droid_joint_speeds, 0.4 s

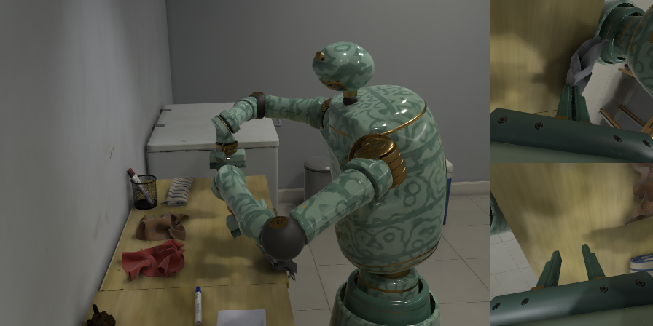R joints 105 45 -89 117 126 -112 19, 476 -178 854, -1 -1 -100, 100 -1 -1, 36. L joints 84 38 -77 114 147 -130 35, 386 143 806, -44 0 -90, -90 0 44, 3. Torso joints 185. Base. Camera 476 1404 1482, -3 -94 -33, -100 4 -3

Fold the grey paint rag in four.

[0.00, 0.00, 0.00, 0.00, 0.00, 0.00, 0.00, 0.67, -0.02, -0.15, 0.02, -0.51, -0.06, -0.10, -0.31, 0.97, 0.000, 0.000, 0.000, 0.000]
